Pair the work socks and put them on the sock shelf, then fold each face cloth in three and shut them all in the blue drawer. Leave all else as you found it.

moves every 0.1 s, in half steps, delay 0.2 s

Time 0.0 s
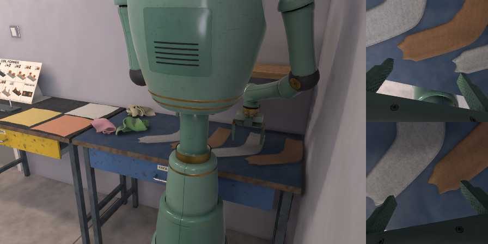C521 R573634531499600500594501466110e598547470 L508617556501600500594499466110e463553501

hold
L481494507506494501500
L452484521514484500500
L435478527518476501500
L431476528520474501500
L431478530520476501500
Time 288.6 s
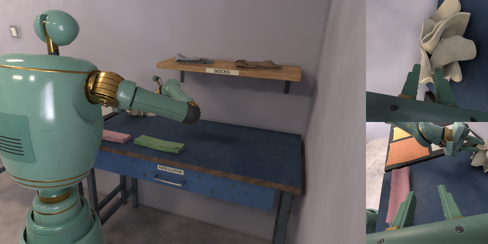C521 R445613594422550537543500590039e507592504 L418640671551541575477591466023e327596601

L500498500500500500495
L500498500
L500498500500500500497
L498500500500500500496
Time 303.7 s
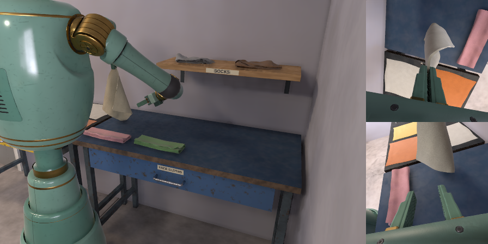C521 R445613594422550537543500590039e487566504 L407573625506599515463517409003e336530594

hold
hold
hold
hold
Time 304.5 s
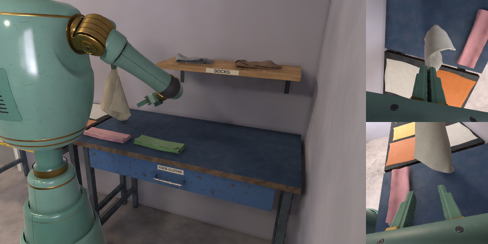C521 R445613594422550537543500590039e487566504 L407573625506599515463517409003e336530594

hold
hold
hold
hold
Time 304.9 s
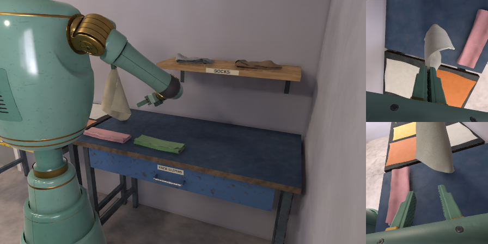C521 R445613594422550537543500590039e487566504 L407573625506599515463517409003e336530594

hold
hold
hold
hold
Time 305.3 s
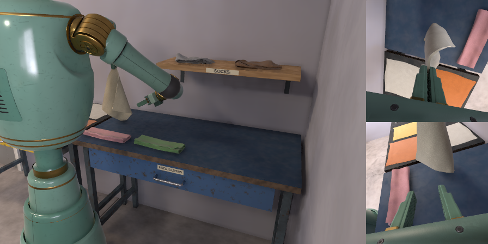C521 R445613594422550537543500590039e487566504 L407573625506599515463517409003e336530594

hold
hold
hold
hold
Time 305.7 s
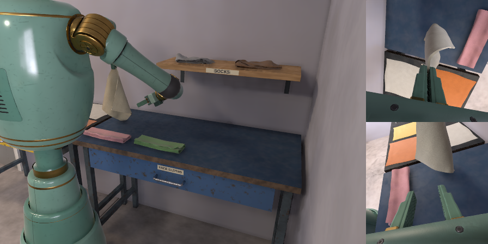C521 R445613594422550537543500590039e487566504 L407573625506599515463517409003e336530594

hold
hold
hold
hold
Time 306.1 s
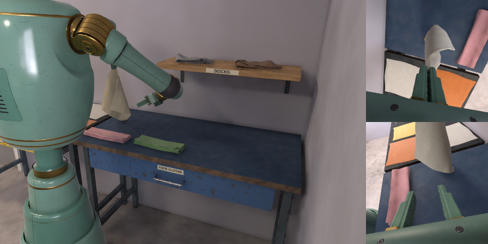C521 R445613594422550537543500590039e487566504 L407573625506599515463517409003e336530594

hold
hold
hold
hold
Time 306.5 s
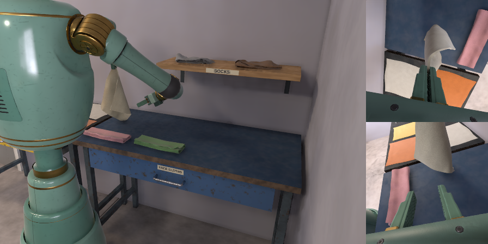C521 R445613594422550537543500590039e487566504 L407573625506599515463517409003e336530594

hold
hold
hold
hold
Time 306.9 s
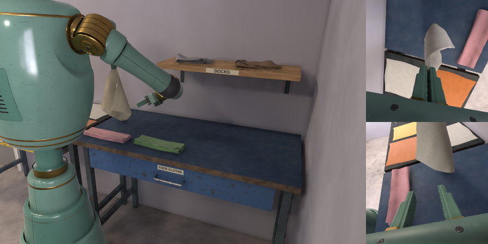C521 R445613594422550537543500590039e487566504 L407573625506599515463517409003e336530594

hold
hold
hold
hold
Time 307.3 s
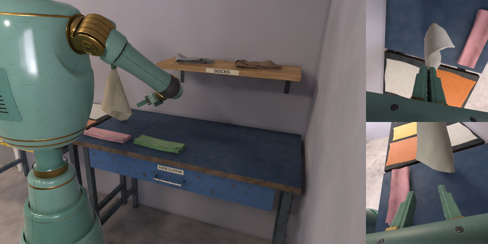C521 R445613594422550537543500590039e487566504 L407573625506599515463517409003e336530594

hold
hold
hold
hold
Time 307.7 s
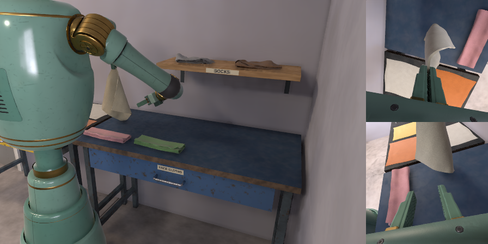C521 R445613594422550537543500590039e487566504 L407573625506599515463517409003e336530594

hold
hold
L500496498
L500494498
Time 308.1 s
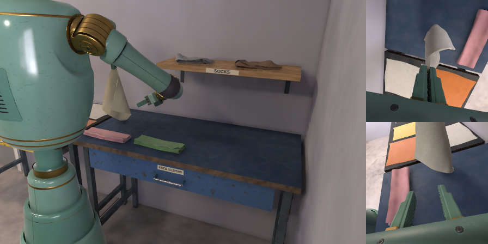C521 R445613594422550537543500590039e487566504 L407573625506599515463517409003e336530594

L498492498
L498494500500498500500
L500494500
L500494498500496500500
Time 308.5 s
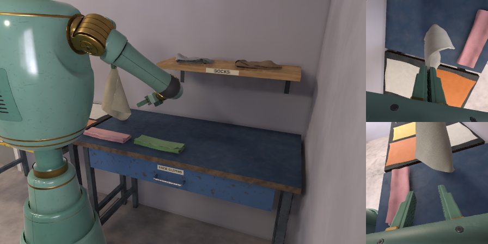C521 R445613594422550537543500590039e487566504 L407573625506599515463517409003e336530594

L500494498500494500500
L500494500498494498500
L500494500498492498500
L498496500500488498500
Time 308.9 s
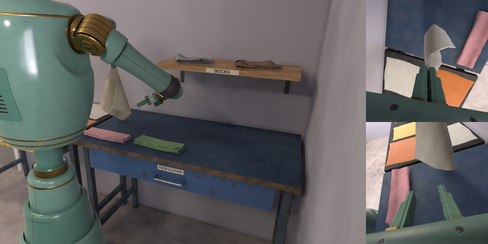C521 R445613594422550537543500590039e487566504 L407572625506599516466517408003e336529594

L498496498500486498500
L498494498498486498500
L498494498498482498500
L498496498498480498500
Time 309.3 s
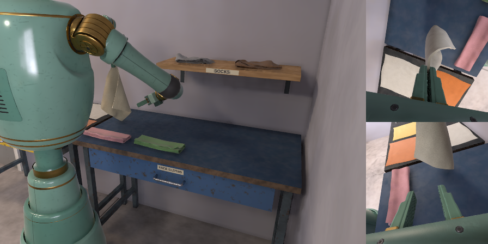C521 R445613594422550537543500590039e487566504 L407571625506599516472517405003e335528594

L499498496498478498500
L499498496498476498500
L498498498499474496500
L498498498499472496500
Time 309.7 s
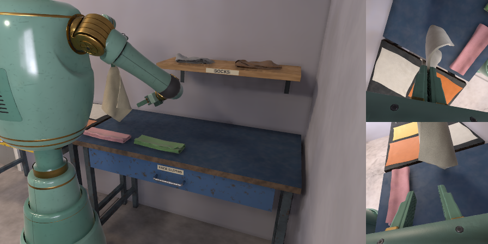C521 R445613594422550537543500590039e487566504 L406570624505599515489516402003e335527594

L499498496499470496500
L499498496497468495500
L499500496497466495500
L499500496499466496500
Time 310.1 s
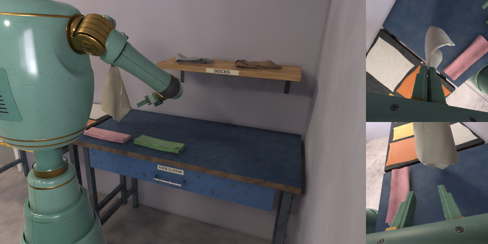C521 R445613594422550537543500590039e487566504 L406570624505599515510515402003e335525594

L499500496499466496500
L498502498497464495500
L498502498497464495500
L501500496499466494500
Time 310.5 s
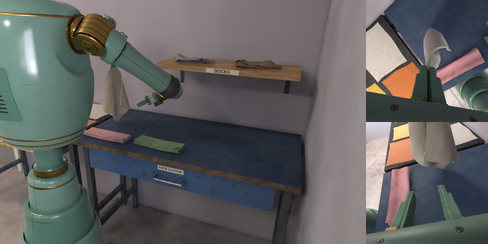C521 R445613594422550537543500590039e487566504 L406570623504599515536512408003e335524595

L499500496499466494500
L496502497499464496500
L498502498497466495500
L499502496497468495500
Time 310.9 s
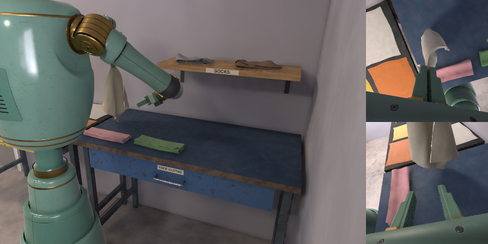C521 R445613594422550537543500590039e487566504 L406571622505599514560509421003e335522595

L499502496499470496500
L498504498499472496500
L498504498499472496500
L498502498499474496500
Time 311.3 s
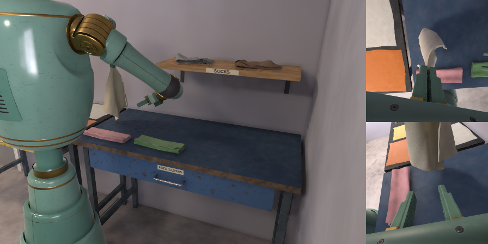C521 R445613594422550537543500590039e487566504 L405572621504599514578505438003e334521595

L500502498498478498500
L500502498498480498500
L500502498498482498500
L498502498500484498500
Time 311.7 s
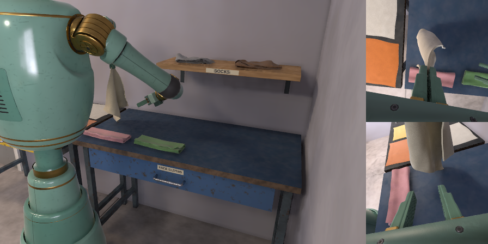C521 R445613594422550537543500590039e487566504 L405573621504599513588503453003e334520595

L498502498500486498500
L498502498498488498500
L500502498498490498500
L500502500500492500500
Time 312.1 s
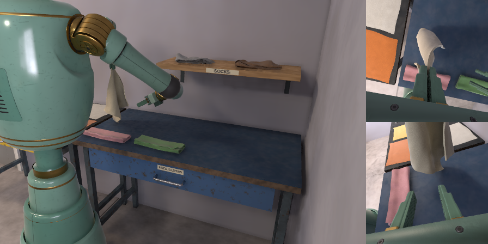C521 R445613594422550537543500590039e487566504 L405574620504599513594501466003e334520595

L498502500500494500500
L498502498
L498502498500498498500
hold
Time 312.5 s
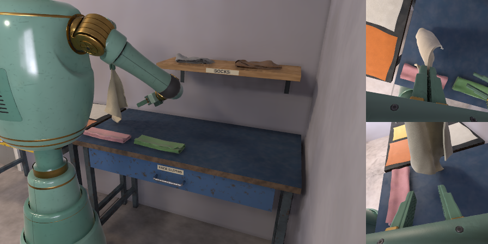C521 R445613594422550537543500590039e487566504 L405574620504599513596500473003e334520595

L500500498500498500500
L500500498
hold
hold
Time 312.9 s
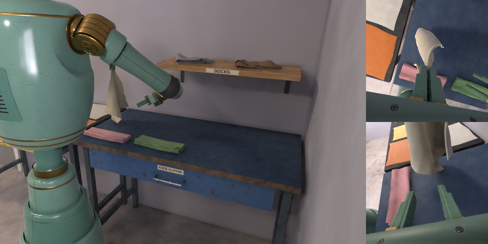C521 R445613594422550537543500590039e487566504 L405575620504599513597499474003e334520595

hold
hold
hold
hold
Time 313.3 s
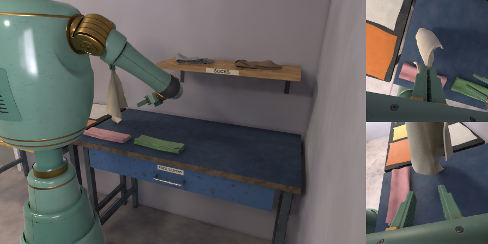C521 R445613594422550537543500590039e487566504 L405575620504599513597499474003e334520595

hold
hold
hold
hold
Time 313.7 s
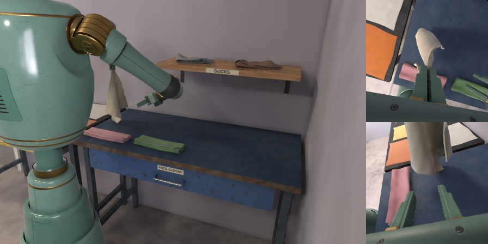C521 R445613594422550537543500590039e487566504 L405575620504599513597499474003e334520595

hold
hold
hold
hold
hold
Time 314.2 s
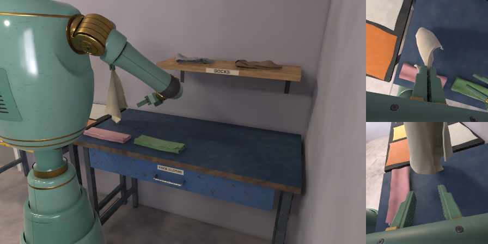C521 R445613594422550537543500590039e487566504 L405575620504599513597499474003e334520595

hold
hold
hold
hold
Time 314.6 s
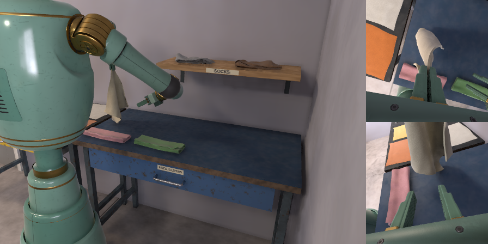C521 R445613594422550537543500590039e487566504 L405575620504599513597499474003e334520595

hold
hold
hold
hold
hold
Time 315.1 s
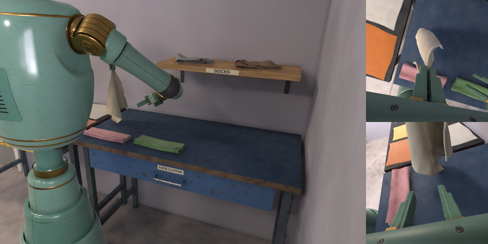C521 R445613594422550537543500590039e487566504 L405575620504599513597499474003e334520595

hold
hold
hold
hold
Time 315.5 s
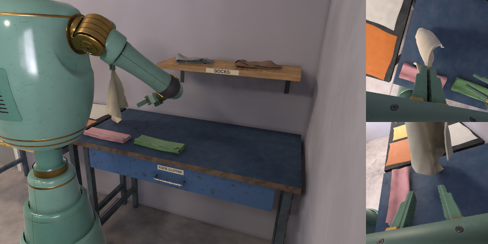C521 R445613594422550537543500590039e487566504 L405575620504599513597499474003e334520595

hold
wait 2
R487510518502512502500
R475520537503522505500
R468522542505524507500
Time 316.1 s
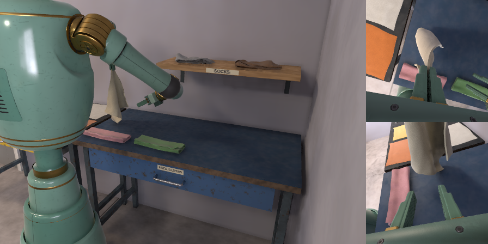C521 R445614595422550538544500590039e487566504 L405575620504599513597499474003e334520595

R467520544505526507500
R469520546505526507500
R471522544505526505500
R471522544505528505500
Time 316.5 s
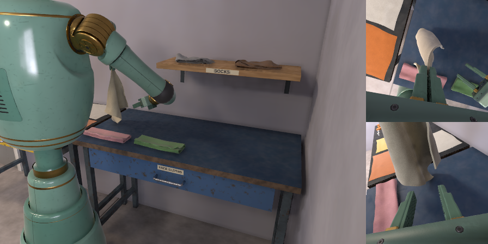C521 R438619604428544554560500580039e481571506 L405575620504599513597499474003e334520595

R472522542503526505500
R471518536502516502500
R471512530
R471510530
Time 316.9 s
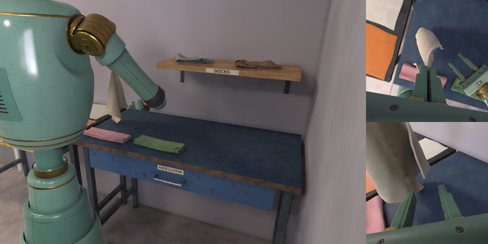C521 R432624614437540567573500568039e472577509 L405575620504599513597499474003e334520595

R472510528
R481506518
hold
hold
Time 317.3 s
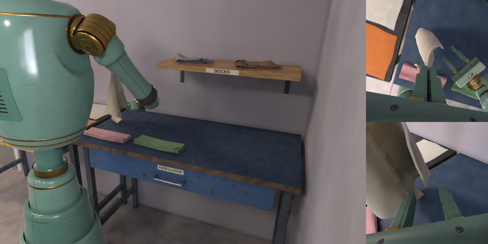C521 R425626620438540567574500568039e464578515 L405575620504599513597499474003e334520595

hold
hold
hold
hold
hold
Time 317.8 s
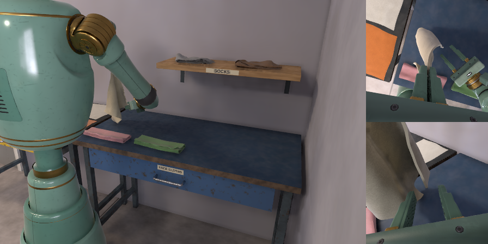C521 R425626621438540568574500567039e463577516 L405575620504599513597499474003e334520595

R493500507
R486500516502500502500
R483500520
R483502518
R483502518
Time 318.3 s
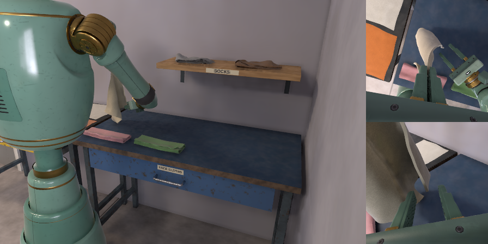C521 R424626622438539568574500567039e461577518 L405575620504599513597499474003e334520595

R484502516
R488500510
hold
hold
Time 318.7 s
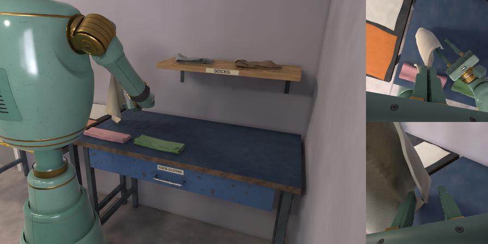C521 R420627626438539568574501567039e455576523 L405575620504599513597499474003e334520595

R502498498500500500495
hold
R500498500500500500495
hold
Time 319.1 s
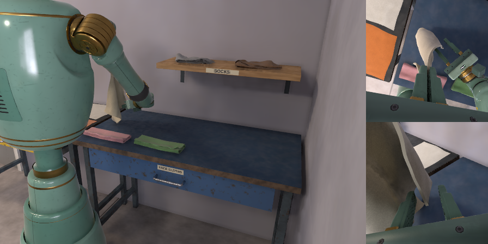C521 R420627627438539568574500567035e455575523 L405575620504599513597499474003e334520595

R500500500500500500495
hold
R498498498500500500495
R498498498
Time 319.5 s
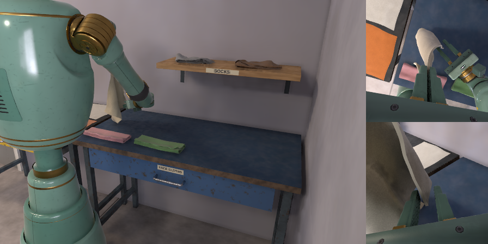C521 R420627627438539568574501568025e454575524 L405575620504599513597499474003e334520595

R500500498500500500495
hold
hold
R500498500500500500495
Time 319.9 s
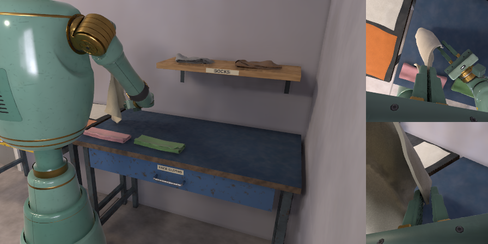C521 R420627627438539568574501568015e455575524 L405575620504599513597499474003e334520595

hold
R500500500500500500497
hold
R500498498502500500497
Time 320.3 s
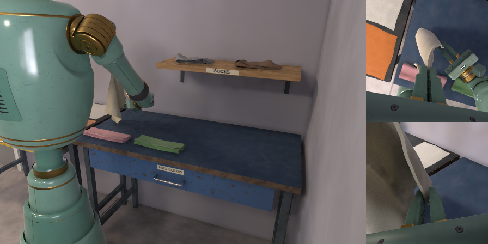C521 R420627627438539568574501568010e455575524 L405575620504599513597499474003e334520595

hold
hold
hold
R498500500
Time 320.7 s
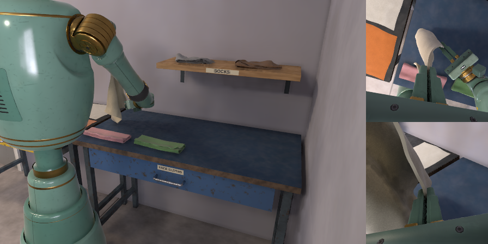C521 R420627627438538568574500568003e454576523 L405575620504599513597499474003e334520595

R498500500500500498505
hold
hold
hold
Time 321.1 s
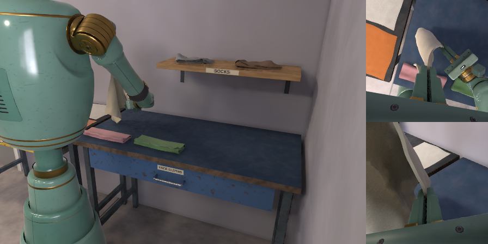C521 R420627627438539568574500568003e454576523 L405575620504599513597499474003e334520595

hold
hold
R505496495498500498500e519498493 L500500498502504500500
R510494487499500496500e532498486 L499500496502508498500
R510492483499498494500e533498483 L499498494504510499500
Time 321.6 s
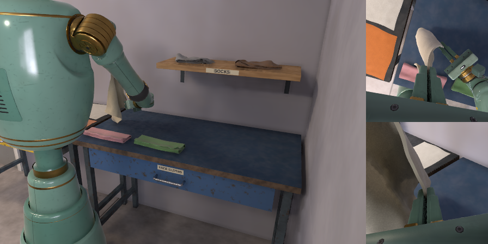C521 R420627627438539568574500568003e454576523 L405575620504599513597499474003e334520595

R510490483499498494500 L501498494504512499500
R511490481497498493500 L501500492504512499500
R513490480497498493500 L499500494504512499500
R515488480499498492500 L499498492504514499500
